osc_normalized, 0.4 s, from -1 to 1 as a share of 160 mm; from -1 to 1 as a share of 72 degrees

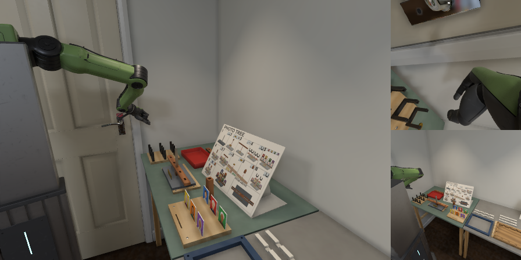R 328 -634 238, -25 -67 -70, 92 -39 4, 13, tips 15 27 124, 15 66 125, 7 43 74, -10 40 66. Base. Camera -942 -159 558, 80 -53 -28, -56 -83 -3

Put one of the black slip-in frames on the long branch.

[0.000, -0.004, -0.044, 0.000, 0.000, 0.000, 0.73, 0.000, 0.000, 0.000, 0.000, 0.000, 0.000, 0.000, 0.000, 0.000, 0.000, 0.000, 0.000, 0.002, 0.000, -0.001]
